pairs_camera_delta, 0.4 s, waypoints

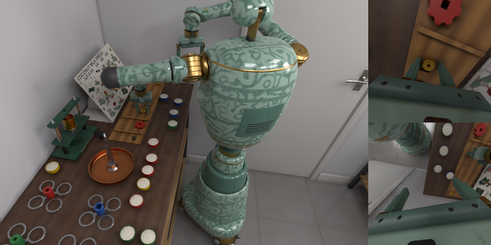R 30 -330 1233, -3 74 67, -96 16 -23, 110. L -236 -69 1360, -4 74 67, -100 -4 -1, 45. Base. Camera 892, 4 -74 -67

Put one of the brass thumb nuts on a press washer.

R: position x=+0 y=+0 z=+0 | L: position x=+0 y=+1 z=+1 rotation rx=+0.0 ry=-0.4 rz=-0.3 grip=-40 | base forward=+0 left=+0 turn_left=+0.0
